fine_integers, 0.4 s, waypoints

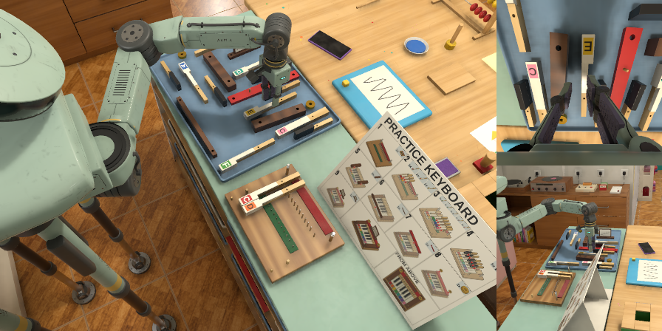R 722 127 73, 0 0 -100, -5 100 0, 25. Base. Camera 293 -545 1012, 23 45 -86, 89 -46 0
72179,12738,7330,730,-31368,61,2516,0,0,0

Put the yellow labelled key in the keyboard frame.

72815,13903,6081,729,-31438,-47,2516,-12,-4,0
